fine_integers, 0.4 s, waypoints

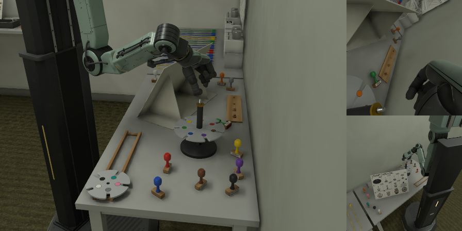R 493 103 243, 43 10 -90, -15 99 4, 25, tips 22 25 129, 22 87 131, 8 53 89, -13 49 79. Base. Camera 962 -879 728, -46 75 -47, 86 52 0
49336,10324,24312,-1879,26851,1028,2506,2204,2547,12858,2216,8661,13060,810,5266,8938,-1346,4873,7923,0,0,0

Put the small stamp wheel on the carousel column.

49340,10325,25003,-1876,26852,1031,2524,2209,2547,12854,2232,8695,13056,812,5274,8907,-1344,4873,7934,-1,0,4
